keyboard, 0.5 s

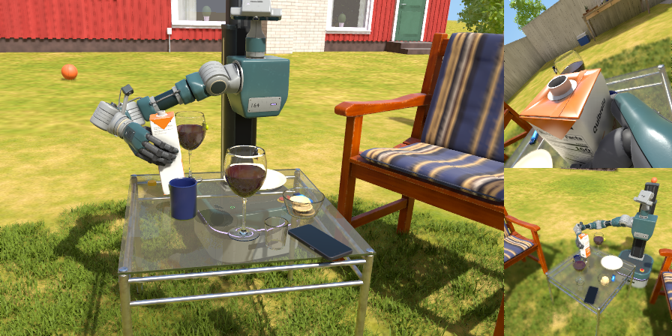R -213 373 1234, 89 42 19, 21 0 -98, 60, tips 13 10 124, 21 84 125, 3 86 125, -13 86 122, -27 86 109. Camera 973, 1 33 95, 100 -3 0

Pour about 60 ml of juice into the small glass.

> a1 r9 x15 thumb 1 0 0 little 0 -1 0
